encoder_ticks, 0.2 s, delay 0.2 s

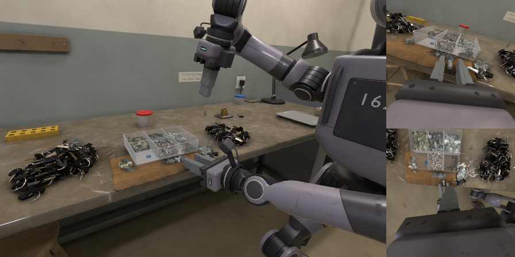R joints 135 52 -112 103 -74 105 120, 415 -329 214, 8 -24 -97, -97 -26 -2, 0. L joints 69 -15 -100 54 -132 -10 27, 460 -304 20, 22 -97 -11, -97 -23 1, 30. Torso joints 199. Camera 713 107 303, -48 -80 -35, -86 51 3
3589,2645,768,3220,1204,3245,3412,0,2833,1879,911,2664,550,1940,2355,30,199

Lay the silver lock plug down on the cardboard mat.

3588,2644,768,3220,1204,3245,3412,0,2832,1888,916,2678,551,1947,2351,30,199
